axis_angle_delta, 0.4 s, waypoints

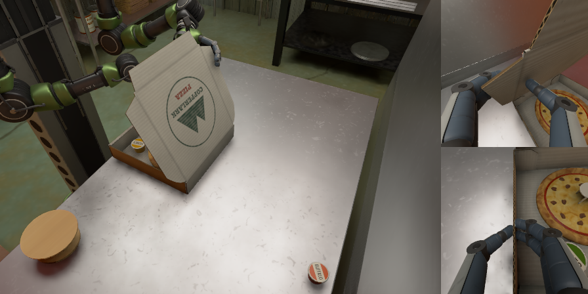R 435 134 46, 70 2 -72, 3 -100 0, 0, tips 0 -7 145, 12 8 146, -12 7 146. L 538 133 252, 85 -44 -28, -51 -82 -25, 36, tips 0 27 146, 12 -26 146, -12 -26 146. Base. Camera 939 -547 710, -32 61 -72, 88 47 0

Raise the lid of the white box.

right position: -0.1 0.0 0.1; rotation: 0.24 -0.72 0.65 0.2; thumb: 0.0 2.0 -1.1; index: 0.0 -1.7 -0.8; middle: 0.0 -1.8 -0.9
left position: -0.1 0.0 0.2; rotation: -0.19 0.98 -0.11 0.4; gripper: 3.6; thumb: 0.0 0.0 0.0; index: 0.0 0.0 0.0; middle: 0.0 0.1 0.0
base: 0.0 0.0 0.0
